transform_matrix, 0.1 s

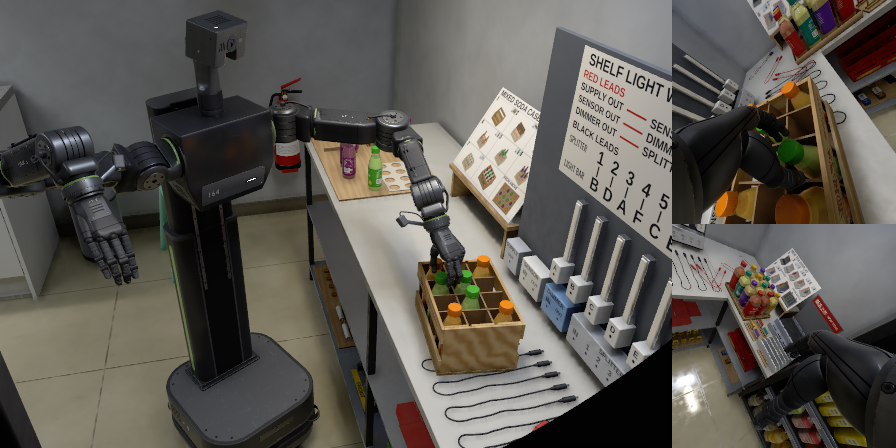R 500 -443 1251, 0 0 -100, 100 -1 0, 81, tips 13 -10 103, 18 89 104, 3 90 105, -11 90 102, -24 88 86. L 656 240 969, 0 0 -100, -98 18 0, 50, tips 12 -8 104, 20 -70 105, 5 -70 105, -8 -33 55, -18 -33 48. Base. Camera 1337 -680 1806, -65 55 -52, 65 76 -1
right matrix: 0.007 1.000 -0.002 0.500 1.000 -0.007 0.003 -0.443 0.003 -0.002 -1.000 1.251; gripper: 0.081; thumb: 0.013 -0.010 0.103; index: 0.018 0.089 0.104; middle: 0.003 0.090 0.105; ring: -0.011 0.090 0.102; little: -0.024 0.088 0.086
left matrix: -0.175 -0.984 0.000 0.656 -0.984 0.175 0.002 0.240 -0.002 0.001 -1.000 0.969; gripper: 0.050; thumb: 0.012 -0.008 0.104; index: 0.020 -0.070 0.105; middle: 0.005 -0.070 0.105; ring: -0.008 -0.033 0.055; little: -0.018 -0.033 0.048
base: 0.000 0.000 0.000

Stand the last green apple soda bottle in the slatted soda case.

right matrix: 0.008 1.000 -0.002 0.499 1.000 -0.008 0.002 -0.443 0.002 -0.002 -1.000 1.252
left matrix: -0.176 -0.984 0.000 0.654 -0.984 0.176 0.002 0.256 -0.002 0.001 -1.000 1.000; index: 0.020 -0.071 0.105; ring: -0.008 -0.033 0.056; little: -0.018 -0.033 0.049
